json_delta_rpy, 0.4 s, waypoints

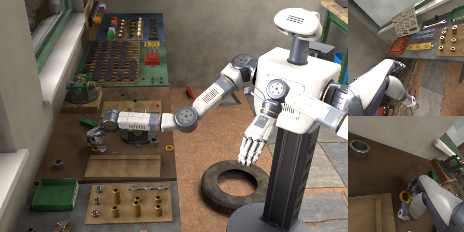R 576 -659 9, 0 1 -100, 8 -100 -1, 19, tips 17 23 107, 18 70 108, 6 44 64, -9 41 57, -21 40 52. L 476 73 302, 0 0 -100, -100 0 0, 96, tips 15 12 123, 21 -106 124, 4 -106 125, -13 -107 122, -28 -104 102. Base. Camera 1435 559 1085, -64 -56 -52, -66 75 1

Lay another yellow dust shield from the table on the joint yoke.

{"right": {"position": {"x": -44.0, "y": 4.3, "z": 67.5}, "rotation": {"roll": 0.0, "pitch": -0.1, "yaw": -4.0}, "grip": 0.04, "thumb": {"thumb_x": 0.7, "thumb_y": 14.9, "thumb_z": -5.8}, "index": {"index_x": 2.3, "index_y": -15.1, "index_z": -6.9}, "middle": {"middle_x": 0.0, "middle_y": 0.9, "middle_z": -1.7}, "ring": {"ring_x": -1.0, "ring_y": 0.9, "ring_z": -0.9}, "little": {"little_x": 0.3, "little_y": 0.1, "little_z": -0.2}}, "left": {"position": {"x": -0.3, "y": 0.5, "z": 0.2}}}
